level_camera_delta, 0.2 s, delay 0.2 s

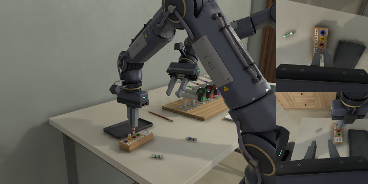R 125 211 773, -44 71 -55, -79 0 62, 32. L -25 310 741, 0 100 0, -75 0 67, 9. Camera 391, -1 26 97, 100 3 0

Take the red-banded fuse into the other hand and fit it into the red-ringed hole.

R500500500500500500500 L500504499499500501491
